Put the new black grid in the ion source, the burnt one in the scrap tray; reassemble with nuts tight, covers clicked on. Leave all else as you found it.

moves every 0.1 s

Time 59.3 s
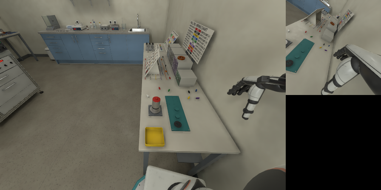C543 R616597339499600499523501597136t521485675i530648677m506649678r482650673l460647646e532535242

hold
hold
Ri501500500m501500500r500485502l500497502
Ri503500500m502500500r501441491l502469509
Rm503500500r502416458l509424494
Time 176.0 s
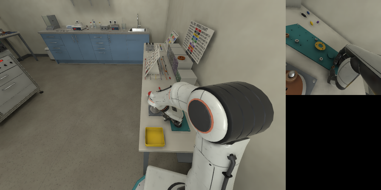C543 R552671360504600500600496497009t525544654i525589656m509561603r486558590l469557580e534540281

R500498499t500501500m500501503l501498504
R500493499t500504499i500497499m500501501r500500501l501498503
R499486500t501508498i501494498m500501497r500500496l501500499
R497480503t500509497i501492497m500500495l501501496
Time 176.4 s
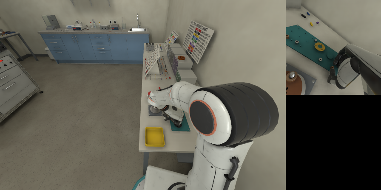C543 R552668360504600500600496497006t525548654i525587656m509562604r486557592l470555583e534539279

R493475507t500498501i500501501m500500502r500500502l500500501
R488468511i499502502m500500503r500500503
R484460515t499495502i499503502l500500503
R482456518m500500502r499500501l501500501
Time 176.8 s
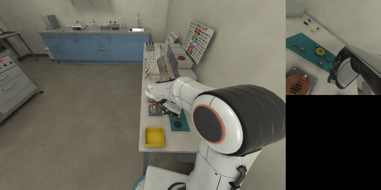C543 R547655365504600500600496497007t525546655i525587657m509561604r486557593l469556584e534538275

R478457522
R475467524
R473478526
R473491526m500501500
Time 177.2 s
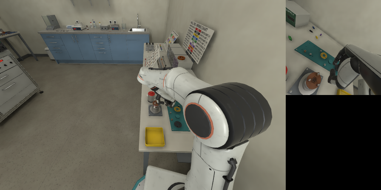C543 R536640376504600499600496497006t524547655i525587657m509561606r486557594l470556584e531540280

R476501524
R483509517
R490512511
R495515505
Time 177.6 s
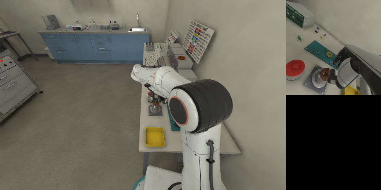C543 R528643384505600499600495497007t524547655i525587657m509562605r486557594l470556584e526545289

R498516501
R500516499
R501512499
R501506499
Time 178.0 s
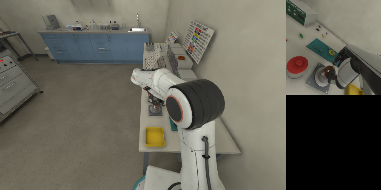C543 R527649384504600499600496497007t524547655i525587657m509562605r486557594l470556584e525546291

hold
hold
Rt501503501i501496500
Rt501504501i501495500
Ri501494500
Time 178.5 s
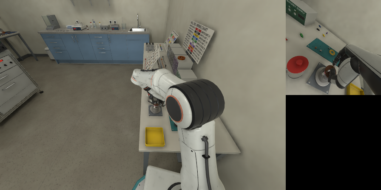C543 R527650385504600500600496497003t524549655i526584657m509562605r486557594l470556584e525546291

Rt500503500i500494500
Rt500503500i500500499
Rt500503500
Rt500499500i500497499
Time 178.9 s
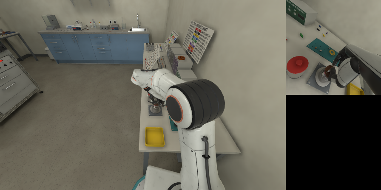C543 R527650385504600500600496497000t524552655i526583657m509562606r486557594l470556584e525546291

Rt501501499i501493498m500500498r500500498l500500499
Rt500503498i501490497m500499495r500500496l501500496
Rt501506497i502491496r500500496
Rm500500495r500500496l501501496
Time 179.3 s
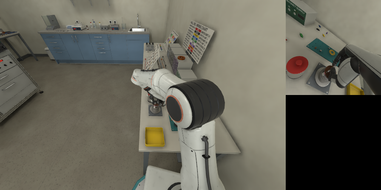C543 R527650384504600500600496497000t524552654i526580657m509561601r486557590l470556581e525546291

Rm500500495r500500496l501501496
Rr500501496
R500497498m500500496r500501496l500501497
R500494499m500500496r500501496l500501497
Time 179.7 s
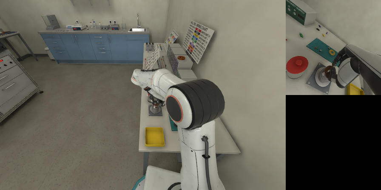C543 R527650384504600499600496497000t524553654i526580657m509561596r486557586l470557577e525546291

R500488499
R500483499m500500496r500501496l500501497
R500480499
R503482500m500501497r500502498l500501498
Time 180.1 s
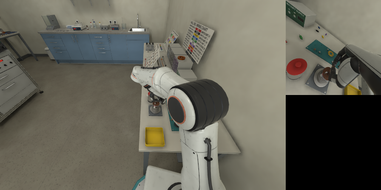C543 R527644384504600500600496497000t524552654i526580657m509562591r486558581l469558574e526545289

R509488502
R518494506m500502498r499502499l500501499
R529497511
R536502513
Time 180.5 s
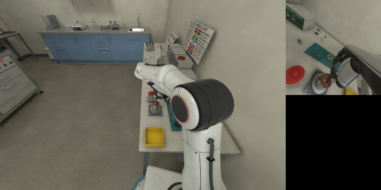C543 R535641388504600499600496497000t524552654i527579657m509564589r486560580l469560572e528545290

R538514514
R535526513501500499500
R529539511
R523546508
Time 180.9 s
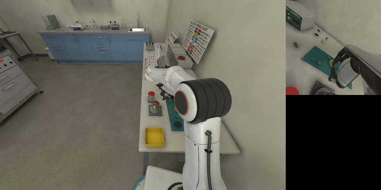C543 R549652394504600499600496497000t524552654i527579657m509564589r485560580l469560572e532548296

R517544506
R512535504
R508525501
R505516500
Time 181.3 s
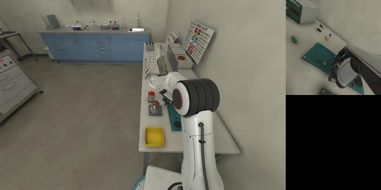C543 R555668396504600499600496497000t524552654i527579657m509564589r485560580l469560572e533553303

R502512500
R501508500
R501504499
hold
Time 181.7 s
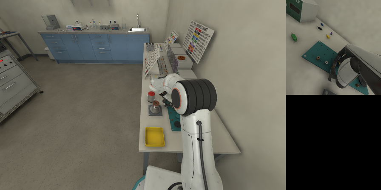C543 R556672396504600500600495497000t524552654i527579656m509564589r485560580l469560572e533554305

R500500498
hold
Rt501504498i500496498
R501499499t500501500i500499500
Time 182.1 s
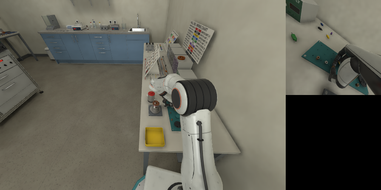C543 R555672396505600500600495497000t524552654i526579656m509564589r485560580l469560572e533554305

Rt500499500i500501500
Rt500499500i500502500
Rt500498500i500502500
Rt500498500i500503500
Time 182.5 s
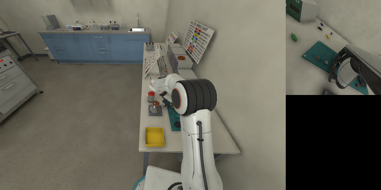C543 R556672396505600500600495497001t524550654i526581656m509564589r485560580l469560572e533554305

Rt500493501i499508500m500499504r500499502l500499502
Rt500490500i498513500m500498509r500498506l501497507
Rt500491500i498509500m500498512l501498505
Rt501492500i499504500m500499510r500498509l501498507
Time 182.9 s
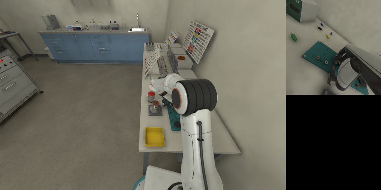C543 R556672396504600500600496497015t524541654i525593656m509562597r486558585l469557578e533554305

Rt501495501m499500507l501499506
Rm499500504r500499506
hold
Rt500500501m500500502r500500502l501500502
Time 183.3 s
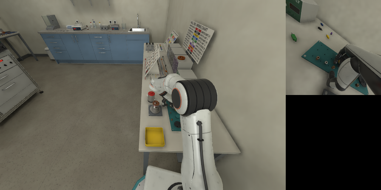C543 R556672396504600500600496497019t525537654i524593656m508561604r486557593l470556584e533554305

R500497499
R500492499t500501501i500499500m500501501r500500501
R500485499t500502500
R498477498t500503500
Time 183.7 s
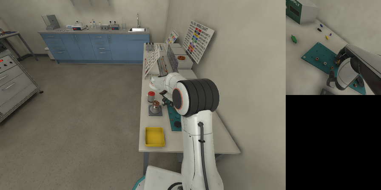C543 R555667396504600500600496497018t525538655i524593656m509562605r486557594l470556585e533553303

R494469497500500501500
R491462495
R489456495
R487453494500500501500
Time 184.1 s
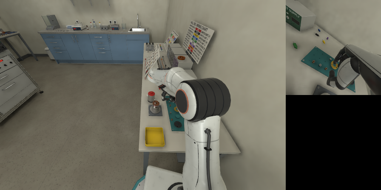C543 R551650394503600500600497497016t525540655i524593656m509562605r486557594l470556585e533548296

R484454493
R479460491
R474468490499500501500
R472481490
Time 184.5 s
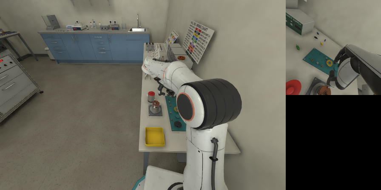C543 R541634391502600501600498497016t525540655i524593656m509562605r486557594l470556585e531544290

R477492491499500501500
R487498494
hold
hold
